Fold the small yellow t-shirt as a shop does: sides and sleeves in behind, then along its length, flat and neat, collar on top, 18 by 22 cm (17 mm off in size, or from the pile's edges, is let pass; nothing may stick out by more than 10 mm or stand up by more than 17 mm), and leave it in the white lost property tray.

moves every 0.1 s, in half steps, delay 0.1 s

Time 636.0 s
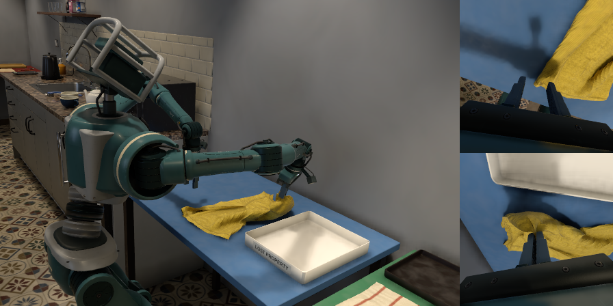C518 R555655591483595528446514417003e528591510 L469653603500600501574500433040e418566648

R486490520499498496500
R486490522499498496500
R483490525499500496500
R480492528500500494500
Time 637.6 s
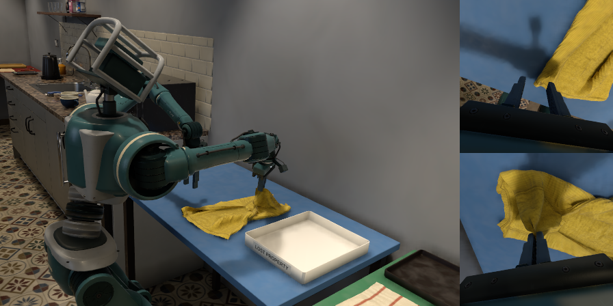C518 R537660616496598522451517415003e520591533 L469653603500600501574500433040e418566648

R486534520
R488532517499500496500
R490530513
R491526511499498496500e487508521
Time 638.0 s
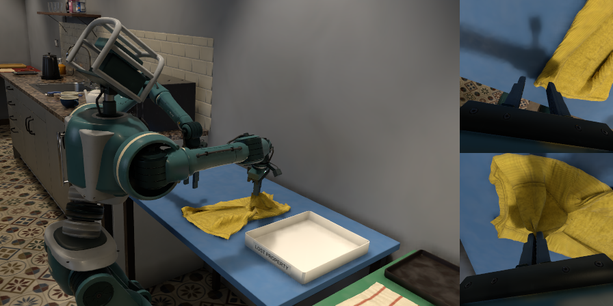C518 R534668620500598521452518414003e517595538 L469653603500600501574500433040e418566648

R494526508499498496500
R496522507
R497516503499500499500
R499508501
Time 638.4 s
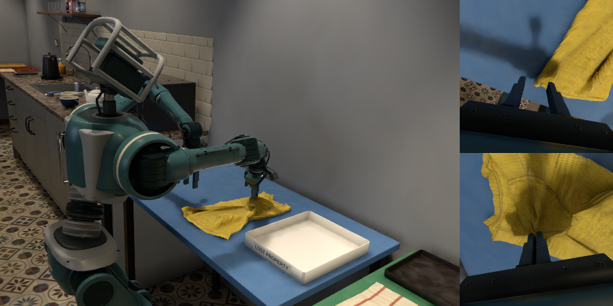C518 R532673622502598520454518413003e515597541 L469653603500600500574500433040e418566648

hold
hold
hold
R501502504500500500510
R504504510501500499518
